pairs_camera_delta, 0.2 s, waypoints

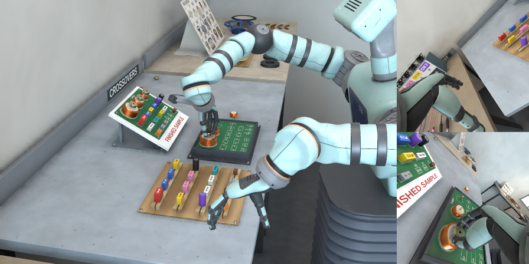R 29 -1 1521, -1 91 41, 50 -35 79, 18, tips 12 24 104, 19 54 105, 4 54 105. L 78 172 944, -1 91 41, 100 3 -4, 81, tips 13 10 103, 18 -89 104, 3 -90 105. Base. Camera 1538, 1 -91 -41

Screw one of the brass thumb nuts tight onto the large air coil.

R: position x=+0 y=+0 z=-1 rotation rx=-0.7 ry=+45.5 rz=+20.8 grip=-14 thumb thumb_x=+3 thumb_y=+18 thumb_z=-6 index index_x=-1 index_y=-12 index_z=-4 middle middle_x=+0 middle_y=-5 middle_z=-2 | L: position x=+0 y=+0 z=+0 rotation rx=+0.3 ry=-0.6 rz=-0.4 | base forward=+0 left=+0 turn_left=+0.1
